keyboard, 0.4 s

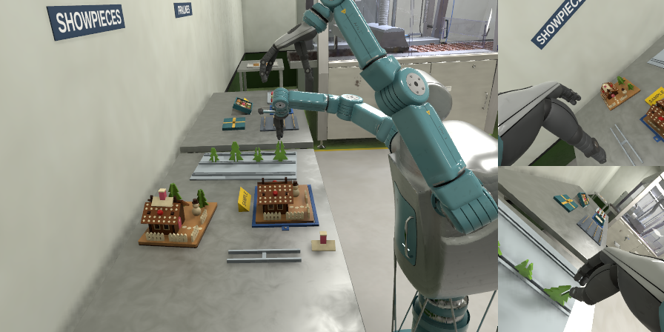R 103 568 1677, 0 100 0, 11 0 99, 14, tips 15 32 124, 21 61 125, 4 62 125. L 89 187 1027, -6 100 0, 100 6 -5, 96, tips 15 12 123, 21 -106 124, 4 -106 125. Base. Camera 711, -2 39 92, 100 6 0

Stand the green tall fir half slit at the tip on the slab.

R> f2 x1
